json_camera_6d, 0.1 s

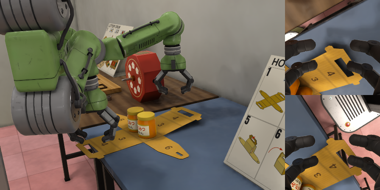R -131 124 901, 8 95 29, -99 6 9, 47, tips 18 -32 131, 18 31 131, -18 31 131, -18 -31 131. L 120 -7 1233, 7 95 30, 100 -5 -8, 47, tips 19 32 131, 18 -32 131, -18 -31 131, -18 31 131. Base. Camera 439, -8 -95 -29
{"right": {"position": [-0.131, 0.124, 0.901], "rotation": [-0.067, 0.300, -0.952, -0.994, 0.058, 0.088], "gripper": 0.047, "thumb": [0.018, -0.032, 0.131], "index": [0.018, 0.031, 0.131], "middle": [-0.018, 0.031, 0.131], "ring": [-0.018, -0.031, 0.131]}, "left": {"position": [0.120, -0.007, 1.233], "rotation": [0.065, -0.304, 0.951, 0.995, -0.051, -0.085], "gripper": 0.047, "thumb": [0.019, 0.032, 0.131], "index": [0.018, -0.032, 0.131], "middle": [-0.018, -0.031, 0.131], "ring": [-0.018, 0.031, 0.131]}, "base": [0.000, 0.000, 0.000]}

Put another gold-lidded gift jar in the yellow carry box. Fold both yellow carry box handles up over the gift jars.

{"right": {"position": [-0.131, 0.141, 0.904], "rotation": [-0.066, 0.299, -0.952, -0.985, 0.131, 0.109], "gripper": 0.047, "thumb": [0.018, -0.032, 0.131], "index": [0.018, 0.032, 0.131], "middle": [-0.018, 0.031, 0.131], "ring": [-0.018, -0.031, 0.131]}, "left": {"position": [0.122, 0.008, 1.239], "rotation": [0.066, -0.299, 0.952, 0.995, -0.049, -0.085], "gripper": 0.048, "thumb": [0.019, 0.032, 0.131], "index": [0.018, -0.032, 0.131], "middle": [-0.018, -0.032, 0.130], "ring": [-0.018, 0.031, 0.131]}, "base": [0.000, 0.000, 0.000]}
